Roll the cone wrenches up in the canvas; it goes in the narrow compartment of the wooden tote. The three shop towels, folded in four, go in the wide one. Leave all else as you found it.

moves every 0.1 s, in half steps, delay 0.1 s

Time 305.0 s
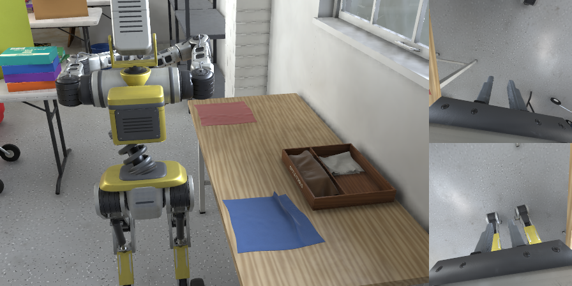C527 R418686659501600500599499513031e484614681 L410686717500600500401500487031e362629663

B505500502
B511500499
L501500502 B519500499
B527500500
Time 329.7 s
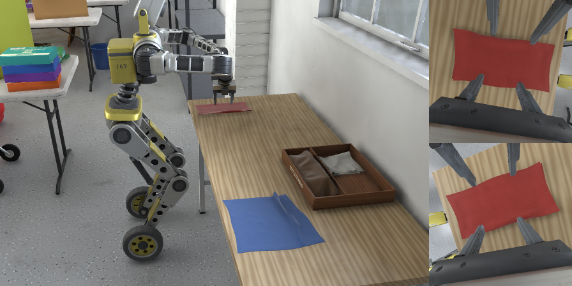C527 R511704747495594533599501513070e506629661 L508704771505594467401501486071e457643841

hold
R502500499
R500500500500500500500
hold
R500502500 L500500500500500500503
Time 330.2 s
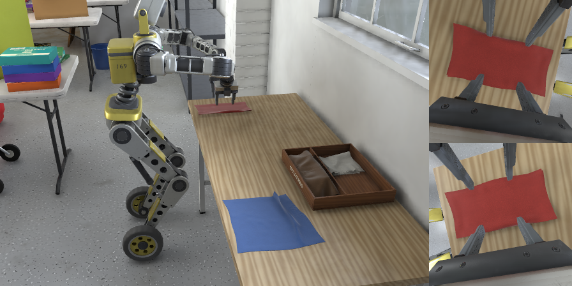C527 R512704747495594534599500517070e506630661 L508704770505594466401500483071e456643841

R500512500 L501502497
R501522502 L501506496
R501528502 L499508496
R501528502 L499508496500500500504
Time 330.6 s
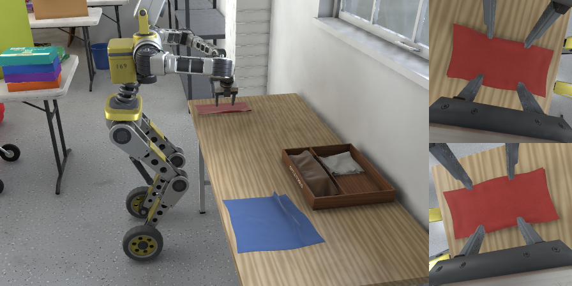C527 R512707748495594534599500516070e506632662 L508705770505594466401500483074e456644841

R501524502 L499506496
R501522502500500500497 L499504496
R501518502 L499504498
R501514502 L499504498
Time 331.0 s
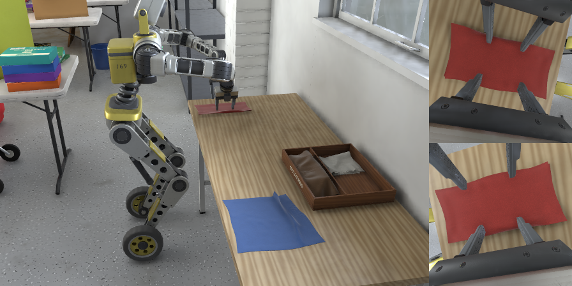C527 R512713748494594534599500516067e506635663 L508706769505594466401500483078e457644841

R501510502 L500504500
R500510500 L500504500
R500508500
R500508500 L500502500
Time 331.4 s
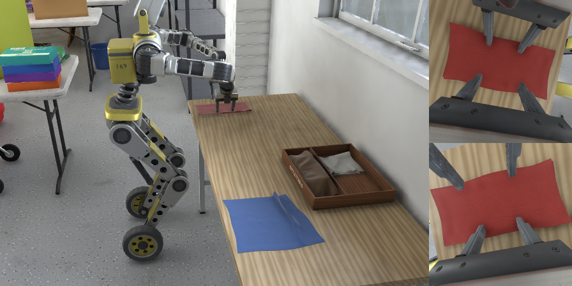C527 R512715748495594534599500516067e506636663 L508707769505594466401500483078e457645841

hold
hold
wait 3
R500506500500500500494
hold
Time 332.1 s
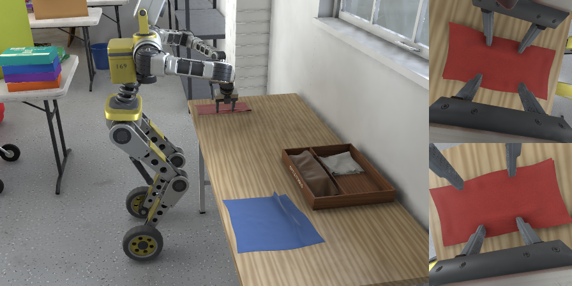C527 R512715748495594534599500517061e506636663 L507707769505594466401500483078e457645841

hold
hold
R499506498498500501494
hold
hold
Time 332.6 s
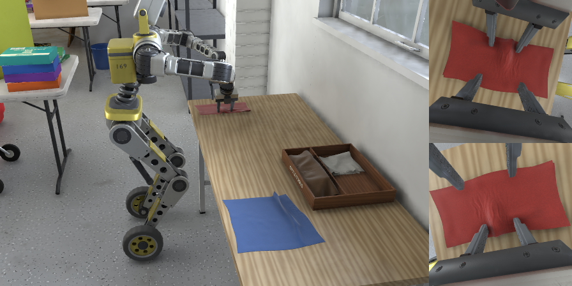C527 R512715748494594534599500517056e506636664 L507707769505594466401500483078e457645841

R499506498500500500500
R499506498500500500494
hold
hold
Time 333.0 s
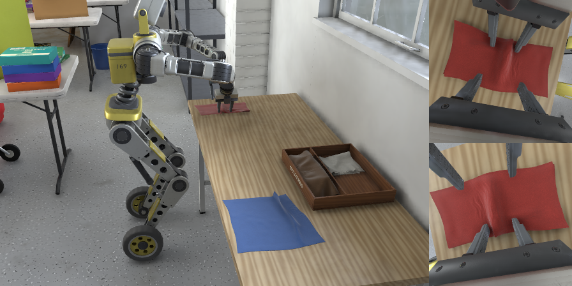C527 R512715748494594534599500517050e506636663 L507707769505594466401500483078e457645841

hold
R501506497498500501494
hold
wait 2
R499506498500500500494
